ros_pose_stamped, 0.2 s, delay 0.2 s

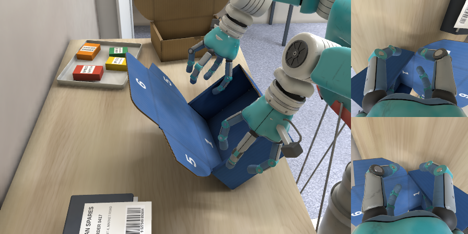R 465 -163 116, 47 -3 -88, -57 75 -33, 69, tips 0 -34 123, 35 0 123, 0 48 124, -35 0 123. L 476 115 118, 41 -8 -91, 71 66 26, 61, tips 0 31 123, 31 0 123, 0 -44 125, -31 0 123. Base. Camera 698 552 573, -18 -77 -61, -97 23 0
right_pose: {position: {x: 0.4647, y: -0.1634, z: 0.1165}, orientation: {x: -0.338, y: 0.909, z: -0.098, w: 0.222}}
right_gripper: {position: 0.0686}
right_thumb: {thumb_x: 0.0000, thumb_y: -0.0344, thumb_z: 0.1233}
right_index: {index_x: 0.0345, index_y: 0.0000, index_z: 0.1231}
right_middle: {middle_x: 0.0000, middle_y: 0.0475, middle_z: 0.1240}
right_ring: {ring_x: -0.0346, ring_y: 0.0000, ring_z: 0.1233}
left_pose: {position: {x: 0.4761, y: 0.1154, z: 0.1185}, orientation: {x: 0.411, y: 0.886, z: 0.049, w: 0.209}}
left_gripper: {position: 0.0611}
left_thumb: {thumb_x: 0.0000, thumb_y: 0.0306, thumb_z: 0.1233}
left_index: {index_x: 0.0306, index_y: 0.0000, index_z: 0.1230}
left_middle: {middle_x: 0.0000, middle_y: -0.0439, middle_z: 0.1252}
left_ring: {ring_x: -0.0310, ring_y: 0.0000, ring_z: 0.1231}
base: {forward: 0.0000, left: 0.0000, turn_left: 0.000}

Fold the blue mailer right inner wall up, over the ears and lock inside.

right_pose: {position: {x: 0.4561, y: -0.1835, z: 0.1281}, orientation: {x: -0.327, y: 0.915, z: -0.082, w: 0.222}}
right_gripper: {position: 0.0454}
right_thumb: {thumb_x: 0.0000, thumb_y: -0.0345, thumb_z: 0.1233}
right_index: {index_x: 0.0344, index_y: 0.0000, index_z: 0.1230}
right_middle: {middle_x: 0.0000, middle_y: 0.0213, middle_z: 0.1203}
right_ring: {ring_x: -0.0343, ring_y: 0.0000, ring_z: 0.1232}
left_pose: {position: {x: 0.4671, y: 0.1370, z: 0.1329}, orientation: {x: 0.404, y: 0.899, z: 0.004, w: 0.171}}
left_gripper: {position: 0.0607}
left_thumb: {thumb_x: 0.0000, thumb_y: 0.0260, thumb_z: 0.1223}
left_index: {index_x: 0.0252, index_y: 0.0000, index_z: 0.1220}
left_middle: {middle_x: 0.0000, middle_y: -0.0470, middle_z: 0.1237}
left_ring: {ring_x: -0.0256, ring_y: 0.0000, ring_z: 0.1220}
